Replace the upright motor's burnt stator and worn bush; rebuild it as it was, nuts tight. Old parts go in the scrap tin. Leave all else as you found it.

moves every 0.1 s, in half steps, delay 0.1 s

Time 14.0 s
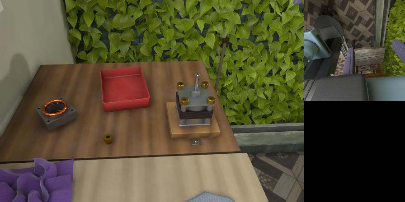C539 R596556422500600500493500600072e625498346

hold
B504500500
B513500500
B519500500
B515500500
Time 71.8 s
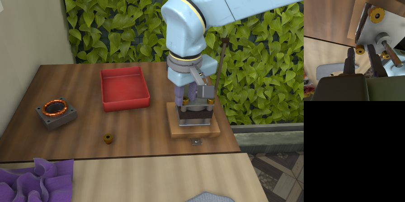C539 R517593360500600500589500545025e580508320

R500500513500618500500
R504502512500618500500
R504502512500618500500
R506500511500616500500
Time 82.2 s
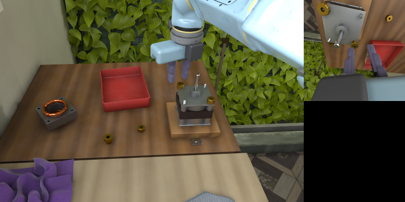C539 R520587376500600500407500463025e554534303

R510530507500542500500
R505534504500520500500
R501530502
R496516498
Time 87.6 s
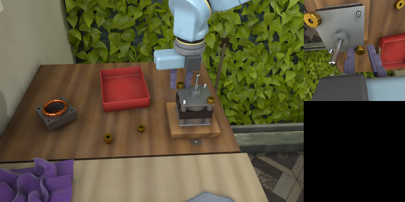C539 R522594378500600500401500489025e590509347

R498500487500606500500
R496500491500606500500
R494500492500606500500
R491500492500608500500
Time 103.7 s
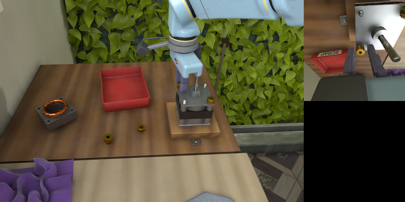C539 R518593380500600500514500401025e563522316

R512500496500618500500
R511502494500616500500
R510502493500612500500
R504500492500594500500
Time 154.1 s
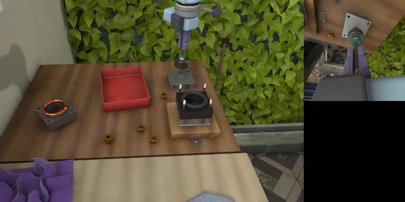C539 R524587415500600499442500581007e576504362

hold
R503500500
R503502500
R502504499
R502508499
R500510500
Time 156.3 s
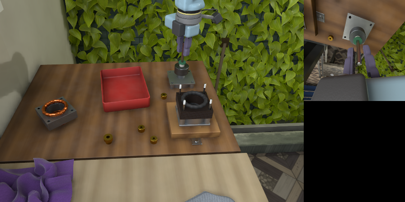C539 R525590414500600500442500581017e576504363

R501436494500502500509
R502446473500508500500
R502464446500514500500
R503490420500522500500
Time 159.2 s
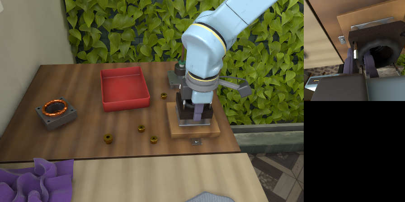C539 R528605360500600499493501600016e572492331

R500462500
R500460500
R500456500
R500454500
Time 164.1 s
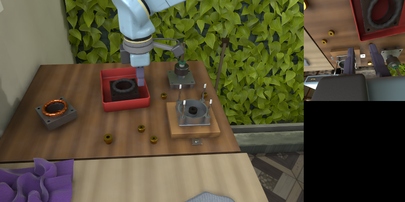C539 R496593379502600500486501599029e559509340

R591468462500510500500
R590478463500510500500
R587490462498510501500
R570518470498508501500
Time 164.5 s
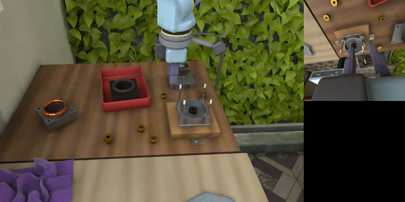C539 R516586371501600500493500600029e573492333

R548546481500504500500
R524562489502502499500
R509564496
R500550500
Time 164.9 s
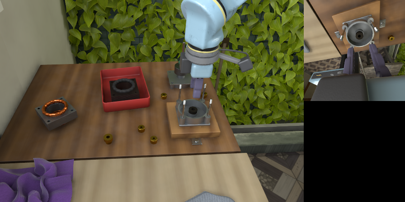C539 R527594366500600500497500600029e577489331

R498534501
R500518500
hold
hold
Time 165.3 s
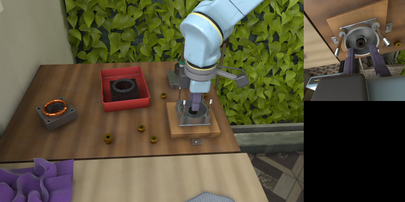C539 R527602366500600500497500600029e573492333

R500510503
R500522503
R500524503
R500520500
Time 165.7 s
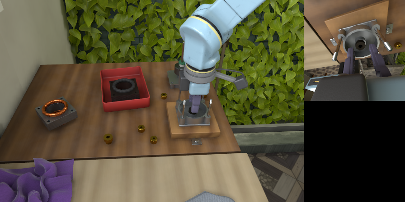C539 R527604367500600500497500600029e572493334

R500510503
R499504506
R499500506
hold
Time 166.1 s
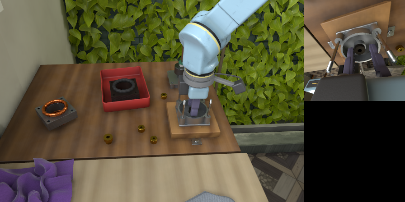C539 R527607367500600500497500600029e570495335

hold
R500500500500500500471
hold
hold
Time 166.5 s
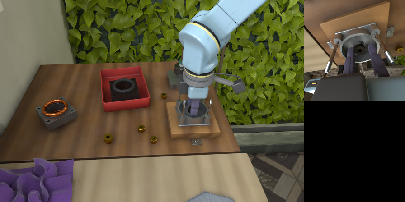C539 R527607368500600500497500600023e570495335

hold
hold
hold
R500480500
R501456502
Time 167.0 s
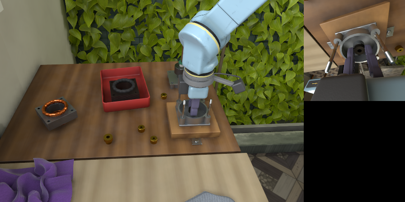C539 R527607368500600500497500600021e570495335

R501430504
R496418515
R488428544
R480450573e499508526
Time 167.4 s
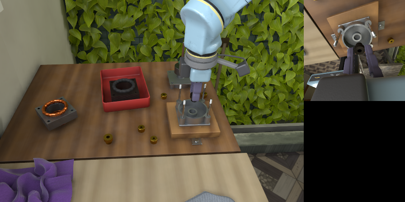C539 R527594369500600500497500600021e576489333

R468478591e478530541
R459496596e467546552
R451510594
R439516588
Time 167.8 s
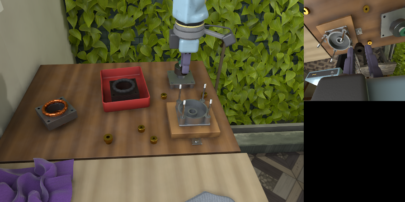C539 R520587387501600500497500600021e573495341

R428518574
R422518563
R424520549
R432522536
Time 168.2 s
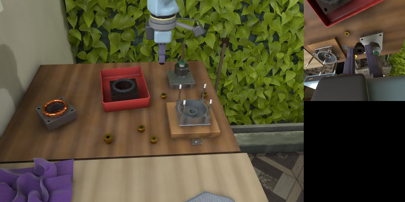C539 R505590404501600500497500600021e563512353

R436522528
R445526524
R452532519
R466534511
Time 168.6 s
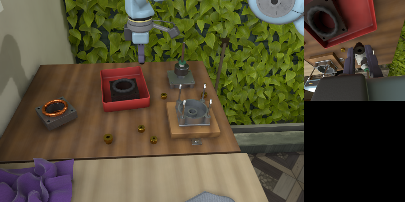C539 R492595411501600500498500600021e555532361

R482532506
R494520502
hold
hold
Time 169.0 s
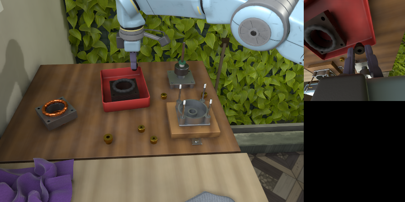C539 R487602412500600500498500600021e553544364

R500500500
hold
R500510500
R502524499
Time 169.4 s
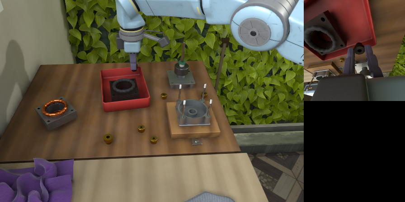C539 R487602412500600500498500600021e553544364

R502536499499500498500
R502538499
R501534502
R500524500
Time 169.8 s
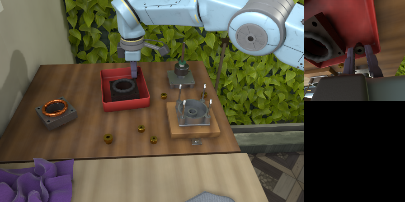C539 R487610412501600499498501600021e552547365

R500516500
hold
R500500500
hold
R500500500500500500510
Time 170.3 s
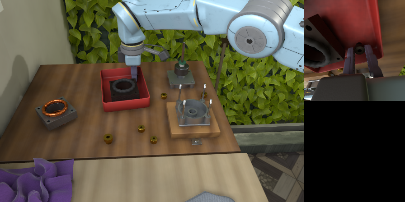C539 R487613412501600499498501600021e552548365

R500500500500500500508
hold
R500500497
R501498494
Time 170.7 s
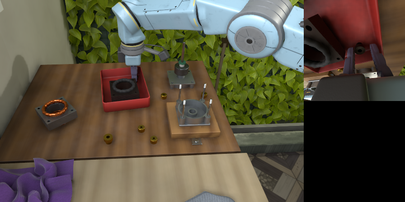C539 R487613412501600500498501600031e552548365

R501486494
R500470497
R497454490
R494446475
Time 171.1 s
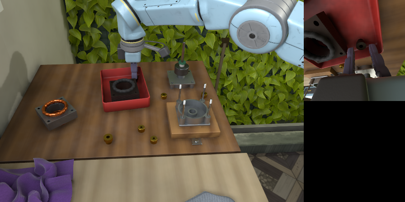C539 R487608411501600500498500600029e552545364

R489452448
R484468422
R481482404
R480492400
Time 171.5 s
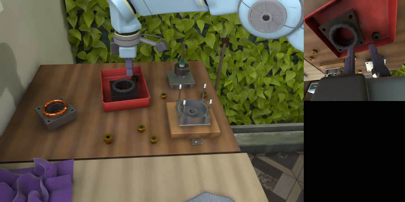C539 R485600398501600499498501600029e551534356

R480496397
R480498397
R480500400
R480502400
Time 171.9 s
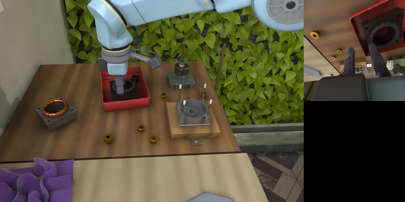C539 R480599375501600500498500600029e550525342

R481506402e491488434
R481512402501500502500
R483524418
R487534442
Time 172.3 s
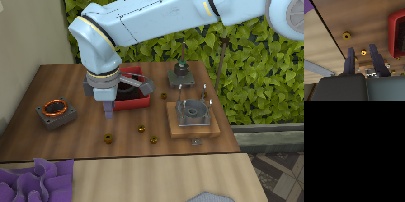C539 R476601354500600500498500600029e548522328

R493538468
R498532487
R500520497
R501510502
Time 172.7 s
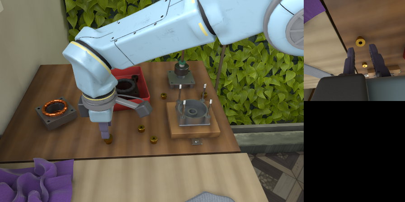C539 R475608348500600500498500600029e546524323

hold
hold
R500502500
R499512498
R499522498
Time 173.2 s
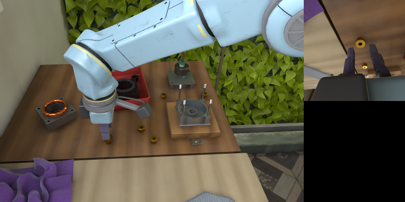C539 R475609348500600500498500600029e546525324

R499524498
R500520503
R499512506
R500504507
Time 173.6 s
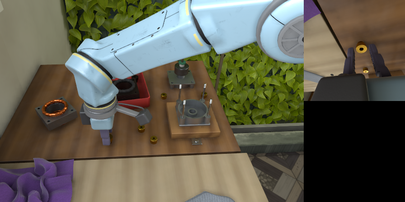C539 R475613348500600500498500600029e545527324

hold
hold
R500500500500500500471
hold
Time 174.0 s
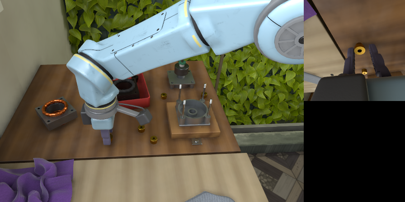C539 R475614349500600500498500600029e544528324

hold
hold
hold
hold
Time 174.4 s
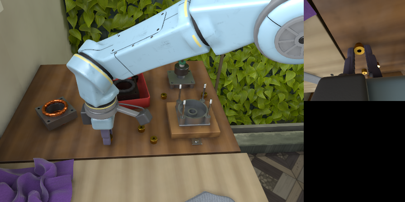C539 R475614349500600500498500600019e544528325

R500480500
R507458502
R524436509
R546428515
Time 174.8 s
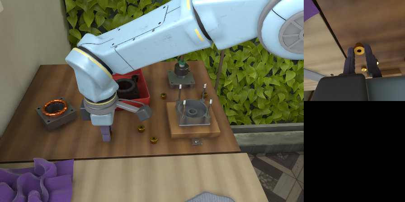C539 R476609349500600500498500600019e546525324

R568430524
R583442530
R591454534
R595460534
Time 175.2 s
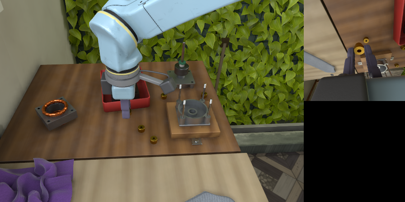C539 R489595354500600500498500600019e556508325

R597464532
R598468534
R596478535
R592492533
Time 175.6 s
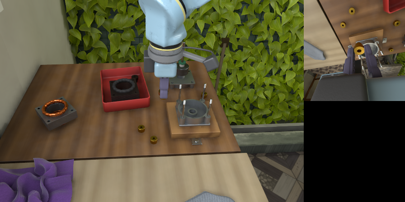C539 R510587361500600500498500600019e571493327

R572522526
R550550517
R524564509
R507560502
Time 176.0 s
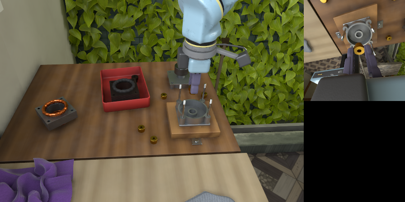C539 R526591367500600500498500600019e577488331

R500546500
R500528500
R500514500
R497508500
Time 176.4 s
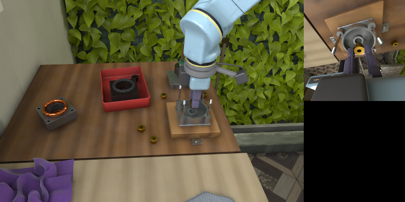C539 R527601368500600500498500600019e573492334

Re495502496
R500500500
hold
hold
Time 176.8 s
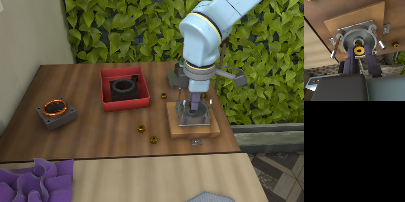C539 R527602368500600500497500600019e572493333

hold
R500502500498500501500
R498504501
R498506501
R500508500
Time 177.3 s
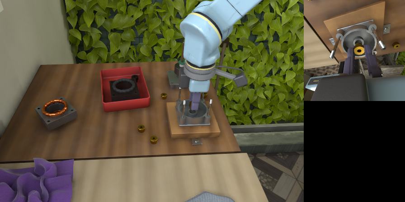C539 R527603368500600499498501600019e572493334

R500512500
R500512500
R500510500
R500500500
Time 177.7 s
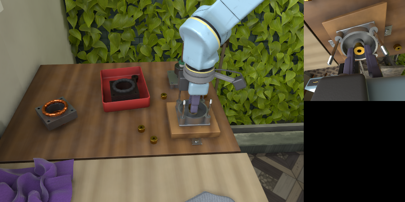C539 R527605368500600499498501600019e571494335

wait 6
R500502500
R500504500
R500506500
hold
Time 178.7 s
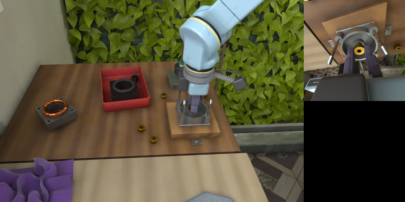C539 R527605368499600500498500600019e571494335

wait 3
R498506501
R500506503
R501506502
R503506500
R502506499
hold
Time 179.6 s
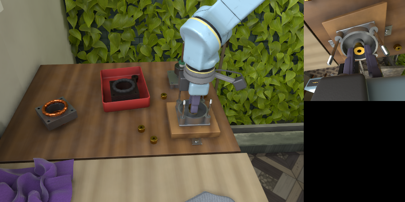C539 R527605368499600500497500600019e571494335

R500504500
hold
R500506500
hold
R500508500
hold
R499506498
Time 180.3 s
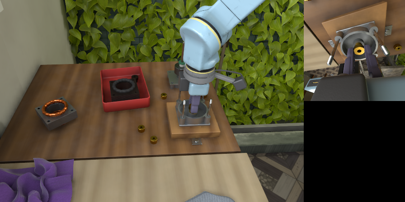C539 R527605368499600500498500600019e571494335

hold
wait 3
R502506499
R499506498
R496504498
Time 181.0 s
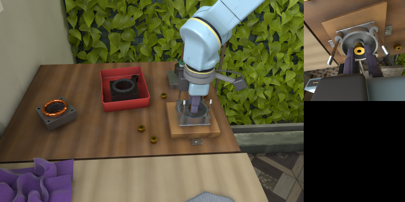C539 R527605368499600500498500600019e571494334

R494506499
R497506502
hold
R495506504
R496504505
R498504507
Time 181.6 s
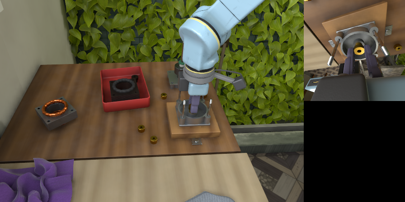C539 R527605368500600499498501600019e571494335

hold
R500506507
hold
R502504506
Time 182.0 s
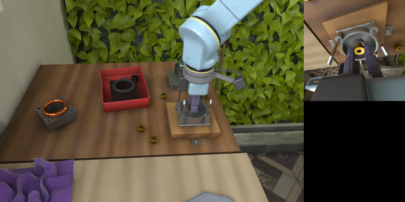C539 R527605368500600499498501600019e571494335

R502504503502502499500
R503504500
R503506498
R502506496500500500500
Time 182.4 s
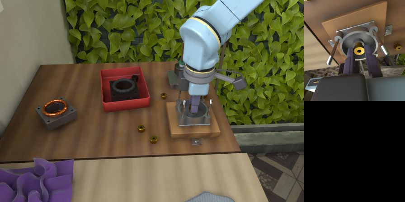C539 R527605368500600499498501600019e571494335

R500502500
R500502503
hold
R500504500
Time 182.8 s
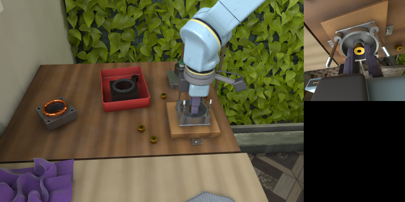C539 R527606368500600499498501600019e571494335

R500506500
R500506500
R500506500
R500506500
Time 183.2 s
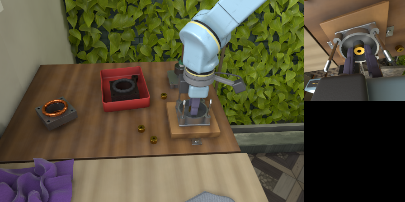C539 R527607368500600499498501600019e570495335

R501506502
R501508502
hold
R500508500
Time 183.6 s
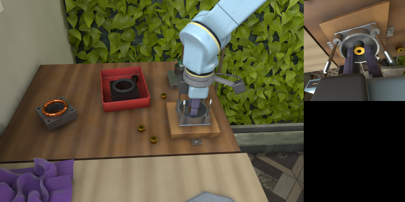C539 R527607368500600500498500600019e570495335

hold
hold
R502506499502500499500
R500500500500500500500
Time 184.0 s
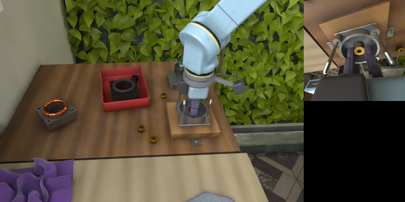C539 R527608368500600500498500600019e570495335

hold
hold
hold
hold
R500500500500500500510
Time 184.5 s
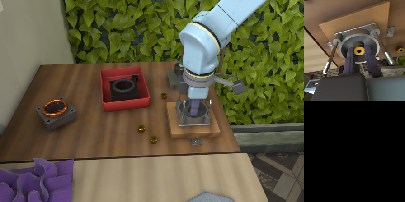C539 R527608368500600500498500600019e570495335

hold
R499500498
R499500496
R501494494
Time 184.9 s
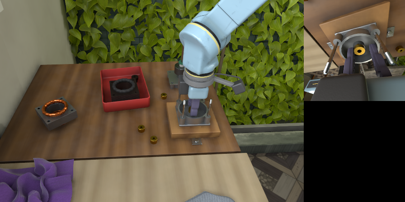C539 R527608368500600500498500600029e570495335

R502478496
R500456497
R499430498
R496412501500496500500
